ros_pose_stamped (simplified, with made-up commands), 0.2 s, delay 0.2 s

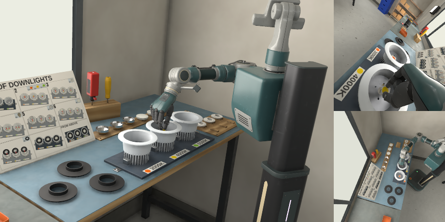R 311 287 89, -1 -1 -100, -49 87 0, 4, tips 15 32 125, 16 58 125, 6 44 67, -10 41 60, -21 40 54. Base. Camera -1002 878 664, 86 -39 -33, -39 -92 9
pose: {position: {x: 0.3109, y: 0.2870, z: 0.0887}, orientation: {x: 0.254, y: -0.967, z: 0.002, w: 0.003}}
gripper: {position: 0.0037}
thumb: {thumb_x: 0.0149, thumb_y: 0.0325, thumb_z: 0.1245}
index: {index_x: 0.0158, index_y: 0.0581, index_z: 0.1255}
middle: {middle_x: 0.0063, middle_y: 0.0444, middle_z: 0.0669}
ring: {ring_x: -0.0097, ring_y: 0.0408, ring_z: 0.0597}
little: {little_x: -0.0214, little_y: 0.0398, little_z: 0.0537}
base: {forward: 0.0000, left: 0.0000, turn_left: 0.000}

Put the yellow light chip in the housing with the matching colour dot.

pose: {position: {x: 0.3108, y: 0.2860, z: 0.0812}, orientation: {x: 0.254, y: -0.967, z: 0.000, w: 0.002}}
gripper: {position: 0.0000}
thumb: {thumb_x: 0.0159, thumb_y: 0.0403, thumb_z: 0.1225}
index: {index_x: 0.0166, index_y: 0.0522, index_z: 0.1234}
middle: {middle_x: 0.0063, middle_y: 0.0443, middle_z: 0.0667}
ring: {ring_x: -0.0097, ring_y: 0.0410, ring_z: 0.0595}
little: {little_x: -0.0211, little_y: 0.0398, little_z: 0.0536}
base: {forward: 0.0001, left: -0.0001, turn_left: 0.000}
